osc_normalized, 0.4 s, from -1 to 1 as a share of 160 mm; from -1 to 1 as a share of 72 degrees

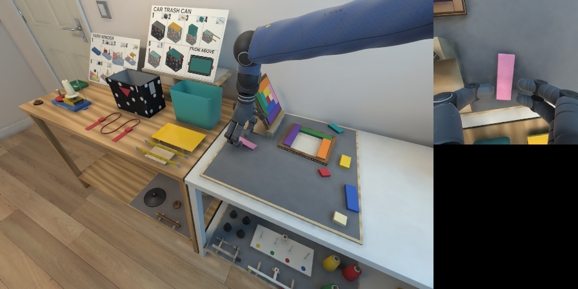R 732 140 28, 0 0 -100, -93 36 0, 41, tips 0 -33 159, 15 31 161, -15 31 160. Base. Camera 135 27 529, 70 26 -66, 35 -94 0

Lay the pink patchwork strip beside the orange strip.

[0.001, 0.000, -0.011, 0.000, 0.000, 0.000, 0.49, 0.000, 0.029, -0.001, 0.000, -0.019, 0.000, 0.000, -0.019, 0.000, 0.000, 0.000, 0.000]
